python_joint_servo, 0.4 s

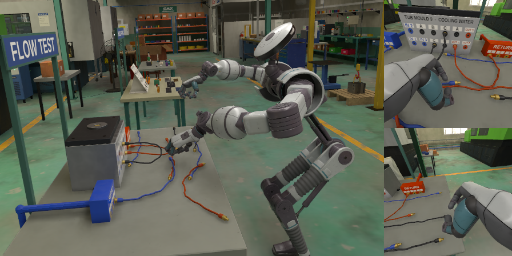R joints 142 100 -97 132 -104 55 -107, 600 -405 200, 23 50 -84, 91 -42 0, 10, tips 24 37 133, 26 80 135, 9 54 93. L joints 126 66 -105 127 -141 49 -68, 706 174 45, 17 -53 -83, -95 -32 1, 11, tips 24 -36 133, 26 -81 135, 9 -54 93. Torso joints 309. Base. Camera 756 1872 667, -7 -96 -28, -99 9 -5
right.servo_j([2.476, 1.737, -1.684, 2.302, -1.823, 0.964, -1.860])
right.gripper.move(0.010)
right.move_thumb(0.024, 0.037, 0.133)
right.move_index(0.026, 0.080, 0.135)
right.move_middle(0.009, 0.054, 0.093)
left.servo_j([2.198, 1.156, -1.831, 2.224, -2.462, 0.853, -1.179])
left.gripper.move(0.011)
left.move_thumb(0.024, -0.036, 0.133)
left.move_index(0.026, -0.081, 0.135)
left.move_middle(0.009, -0.054, 0.093)
torso.move(0.309)
base.move(0.000, 0.000, 0.000)

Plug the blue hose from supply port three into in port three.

right.servo_j([2.471, 1.737, -1.691, 2.302, -1.829, 0.957, -1.858])
right.move_index(0.026, 0.079, 0.135)
right.move_middle(0.009, 0.055, 0.094)
left.servo_j([2.198, 1.150, -1.864, 2.171, -2.439, 0.759, -1.254])
left.move_index(0.026, -0.082, 0.135)
torso.move(0.312)
